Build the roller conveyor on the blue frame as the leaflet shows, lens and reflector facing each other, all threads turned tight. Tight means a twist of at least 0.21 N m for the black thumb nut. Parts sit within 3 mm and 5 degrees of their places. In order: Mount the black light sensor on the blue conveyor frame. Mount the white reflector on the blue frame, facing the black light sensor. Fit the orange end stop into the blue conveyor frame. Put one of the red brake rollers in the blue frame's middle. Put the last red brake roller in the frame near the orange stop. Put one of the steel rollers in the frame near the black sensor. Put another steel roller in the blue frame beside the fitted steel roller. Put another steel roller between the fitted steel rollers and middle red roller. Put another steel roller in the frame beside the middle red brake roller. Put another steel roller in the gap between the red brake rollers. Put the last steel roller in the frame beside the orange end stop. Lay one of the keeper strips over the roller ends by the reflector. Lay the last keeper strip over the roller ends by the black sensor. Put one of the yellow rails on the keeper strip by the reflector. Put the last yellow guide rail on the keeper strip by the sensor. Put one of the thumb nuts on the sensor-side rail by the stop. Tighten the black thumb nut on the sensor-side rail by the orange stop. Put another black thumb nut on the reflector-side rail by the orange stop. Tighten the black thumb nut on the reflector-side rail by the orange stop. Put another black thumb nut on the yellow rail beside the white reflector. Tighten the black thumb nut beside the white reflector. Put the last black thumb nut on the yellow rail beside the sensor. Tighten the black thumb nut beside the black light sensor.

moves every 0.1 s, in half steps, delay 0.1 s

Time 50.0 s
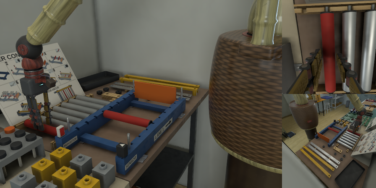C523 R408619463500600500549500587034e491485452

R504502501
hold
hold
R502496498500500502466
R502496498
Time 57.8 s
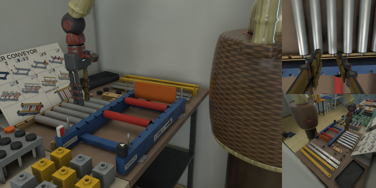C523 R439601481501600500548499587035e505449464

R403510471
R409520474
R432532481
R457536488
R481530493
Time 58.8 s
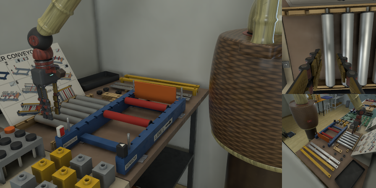C523 R414612474500600500549500587035e494474458

R504508499
R504518499500500502500
R504526501
R502526500
R502522500
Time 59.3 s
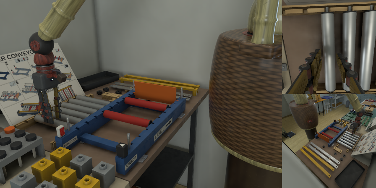C523 R414618474499600500549500587035e493479458

R502512498
R502502500
hold
hold
R504494499502500500465
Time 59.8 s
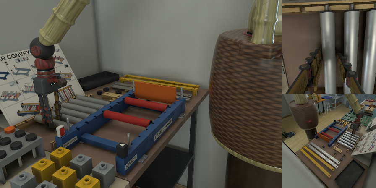C523 R413620474499600500549500587035e493481459

hold
hold
hold
hold
hold
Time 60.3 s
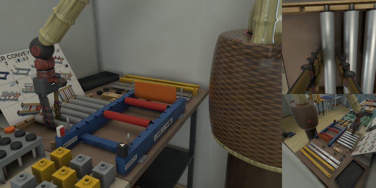C523 R414620474499600501549500587029e493481458

hold
hold
hold
hold
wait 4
R504482499
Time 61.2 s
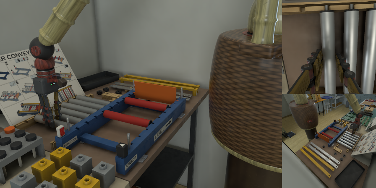C523 R414620474499600501549500587029e493481458

R504468499
R502446500
R506430497
R520414489
R536412475
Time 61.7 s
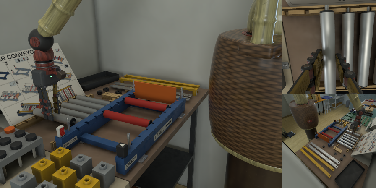C523 R414609473499600501548500587029e495467457

R554424461
R569444451
R576462446498500498500
R578474442
R581484440
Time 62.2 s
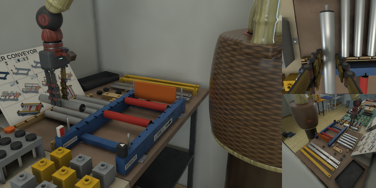C523 R431594461498600501548500587029e504445450

R581488440
R583492441
R583496441
R583504441
R578512442
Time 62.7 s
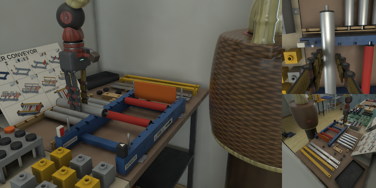C523 R450593446498600501549500587029e510435442

R574530447
R560544456
R538552473
R515548490
R504534499
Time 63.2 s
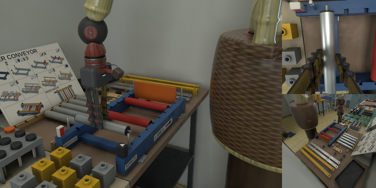C523 R467604433499600501548500587029e510440435

R504520501
R504506501
hold
hold
R502498498
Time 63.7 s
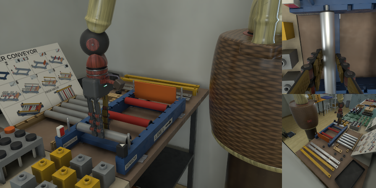C523 R467609434499600500549500587029e509443435

R502504498
R502512500
R504516501
R504514501
R502506500
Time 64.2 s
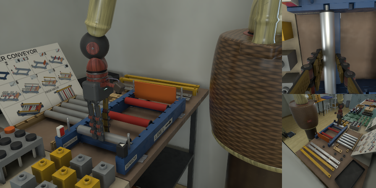C523 R467613434499600500549500587029e507446434

hold
hold
R502494500
hold
hold
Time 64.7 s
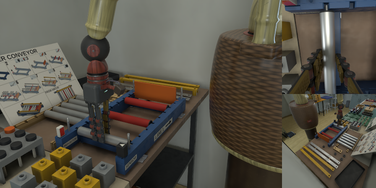C523 R467613434499600500549500587029e507446435

hold
R504496499500500500510
R502496498500500500505
hold
R502496500
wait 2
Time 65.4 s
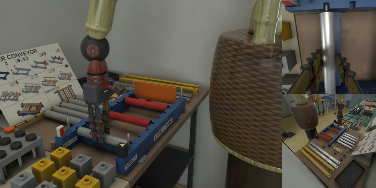C523 R467613434499600500549500587034e507446435

hold
hold
hold
hold
R502480498
R500464502
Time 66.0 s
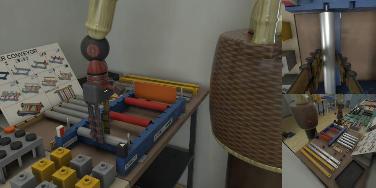C523 R467612434499600500549500587034e507445435

R483458520
R468466540
R448478559
R436490572
R433496576
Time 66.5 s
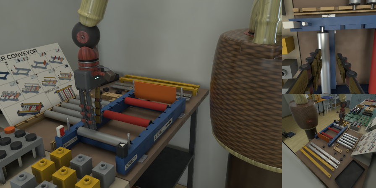C523 R456605446500600500549500587034e507444443

R431496575
R433494576502500502500
R433494574
R431494575
R431496575
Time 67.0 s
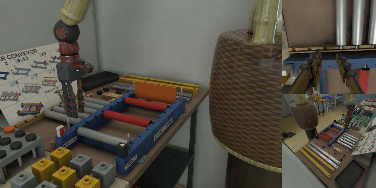C523 R436605467500600500548500587034e502453455

R433502574
R438508570
R452514558
R464520540
R483520520
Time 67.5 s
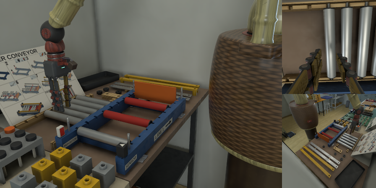C523 R420609484500600500549500587034e497468464

R497516506
R500506498
hold
hold
R504496501
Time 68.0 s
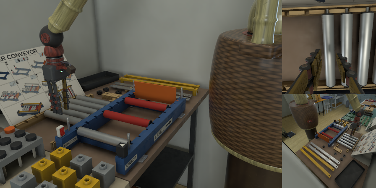C523 R419612485499600500549500587034e496471464

hold
hold
R504506499
R506518499
R506528499
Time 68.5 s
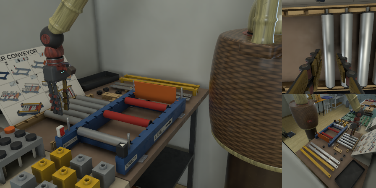C523 R420614485499600500549500587034e496472465

R504528501
R504522501
R502512500
R502504498
hold
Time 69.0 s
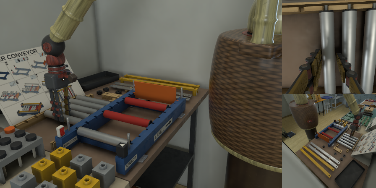C523 R420621485499600500549500587034e495478465

hold
R504494499500500500466
hold
hold
hold
hold
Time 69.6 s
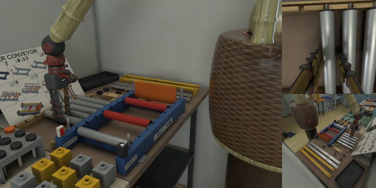C523 R420620485499600500549500587033e495478465

hold
hold
hold
hold
hold
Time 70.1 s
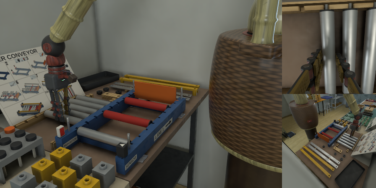C523 R420620485499600500549500587029e495478465

hold
hold
R504482501
R504466501
R509442495
R520428487
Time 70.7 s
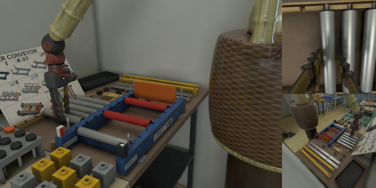C523 R420617485499600500549500587029e497472464

R547428466
R572442447
R585460437
R587474435
R590486433
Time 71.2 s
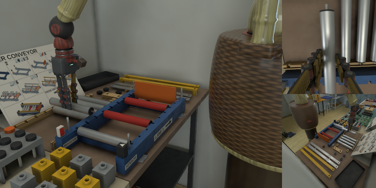C523 R434603474498600501549500587029e502453459

R590490433
R592494434
R592496434
R590502433
R583508439
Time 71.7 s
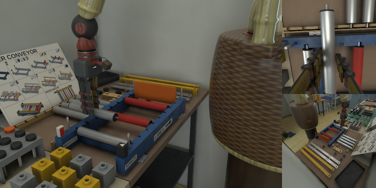C523 R460601454498600501549500587029e511438447

R567520453
R549526466
R527526481
R509518495
R502508500
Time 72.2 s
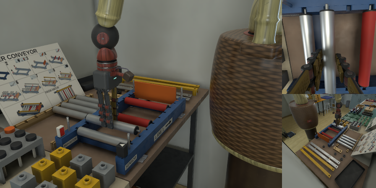C523 R473608444499600501549500587029e511441442

hold
hold
hold
R504498499
R502504500
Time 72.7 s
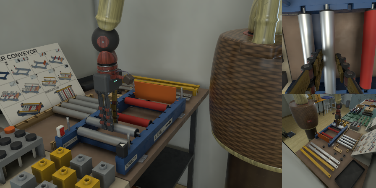C523 R473609444499600500549500587029e511442442

R502510500
R502512500
R504510501
R504504499
hold
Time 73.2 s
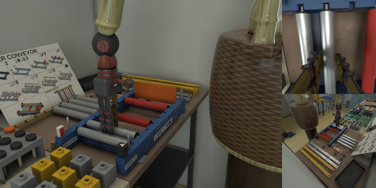C523 R473613444499600500549500587029e509445442

R502496500
hold
hold
hold
hold
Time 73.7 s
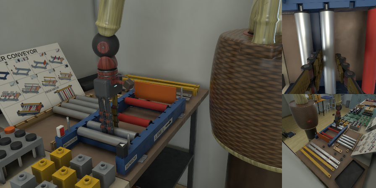C523 R473613444500600500549500587029e509445442

R502496498500500500510
R502496498500500500505
hold
hold
hold
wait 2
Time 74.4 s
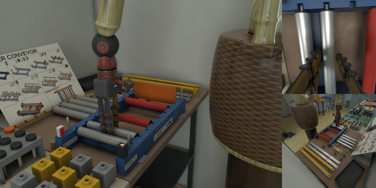C523 R473613444500600500549500587034e509445442

hold
R504480501
R499462504
R483456520
R466464540
R448478558
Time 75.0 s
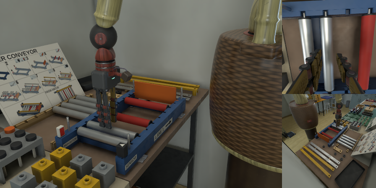C523 R469606449499600500549500587034e511440445

R436490570
R429496575
R431496575
R432494573
R432494573
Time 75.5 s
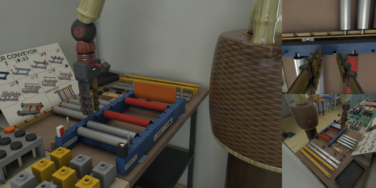C523 R452605467500600500549500587034e507445455

R433496574502500502500
R433498576
R432500573
R436506568
R450516556
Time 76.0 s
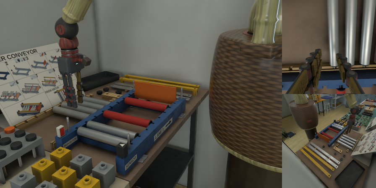C523 R431606490500600500549500587034e501460468

R466524540
R483522520
R495516505
R502506498
hold
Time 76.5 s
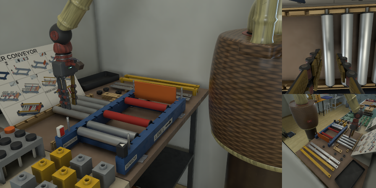C523 R425612495500600500549500587034e499469471

hold
hold
R502508498
R502518498
R504526499
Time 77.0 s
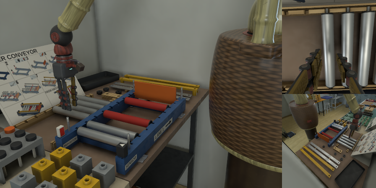C523 R426615495500600500549500587034e499472471

R502526500500500502500
R504522499
R504512499
hold
R504498501
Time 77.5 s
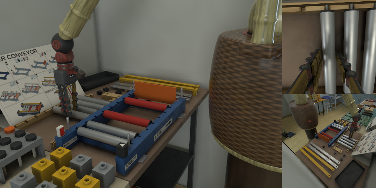C523 R426620495499600500549500587034e498476471

R502496500500500500466
hold
hold
hold
hold
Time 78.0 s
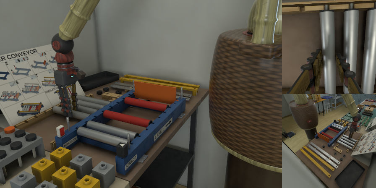C523 R426620495499600500549500587030e498477471

hold
hold
hold
hold
hold
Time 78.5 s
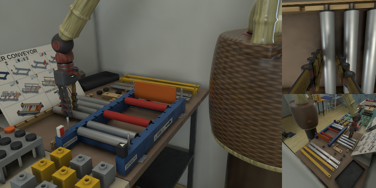C523 R426620495499600500549500587029e498477471

R502480498
R504464499
R509442495
R522432487
R547430468
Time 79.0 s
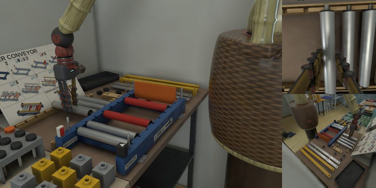C523 R427612494499600500549500587029e499470471

R571442449
R585458439
R589474435
R591486436
R591492436
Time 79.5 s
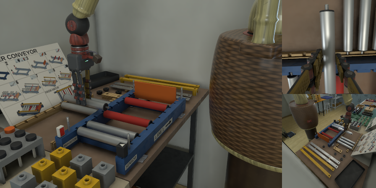C523 R449601478498600501549500587029e509445462

R591496436
R591498436
R591502436
R585508439
R567518451
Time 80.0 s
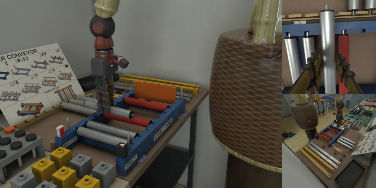C523 R473603460499600500549500587029e515437452

R547526466
R526526483
R511520495
hold
R504498501
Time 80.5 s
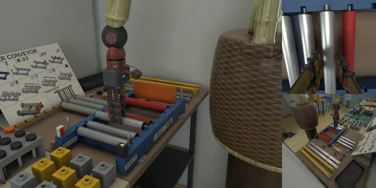C523 R479609455499600500549500587029e513440450

hold
hold
R502498498
R502504500500500498500
R502510500
